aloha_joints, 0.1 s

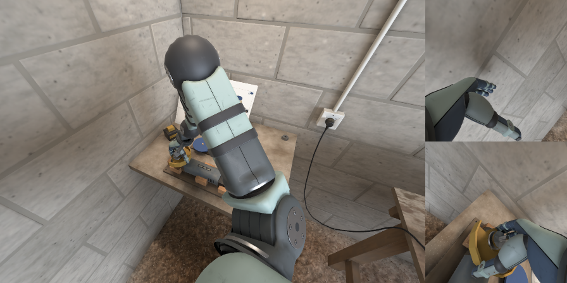R joints 139 12 -32 115 -25 3 -21, 458 -378 84, -14 2 -99, 99 -6 -15, 81, tips 14 -7 104, 19 86 105, 3 88 105, -11 81 102. L joints 152 18 41 114 46 -5 -3, 519 132 254, 5 4 -100, -100 -2 -5, 81, tips 13 11 103, 18 -89 104, 3 -90 105, -10 -90 102. Torso joints 743. Base. Head -58 45. Camera 98 -70 629, 38 -60 -70, -84 -54 0
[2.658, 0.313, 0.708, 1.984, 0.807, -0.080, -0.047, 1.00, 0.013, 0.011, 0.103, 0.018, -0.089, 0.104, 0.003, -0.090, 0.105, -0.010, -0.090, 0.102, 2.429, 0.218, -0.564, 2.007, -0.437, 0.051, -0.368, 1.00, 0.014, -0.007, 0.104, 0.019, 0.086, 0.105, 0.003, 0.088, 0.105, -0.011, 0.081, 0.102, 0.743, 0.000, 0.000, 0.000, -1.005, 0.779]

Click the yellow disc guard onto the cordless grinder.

[2.659, 0.315, 0.708, 1.988, 0.807, -0.077, -0.046, 1.00, 0.013, 0.011, 0.103, 0.018, -0.089, 0.104, 0.003, -0.090, 0.105, -0.010, -0.090, 0.102, 2.447, 0.206, -0.567, 2.005, -0.433, 0.034, -0.357, 0.82, 0.013, 0.024, 0.104, 0.017, 0.063, 0.107, 0.003, 0.074, 0.105, -0.010, 0.076, 0.103, 0.744, 0.000, 0.000, 0.000, -1.004, 0.779]
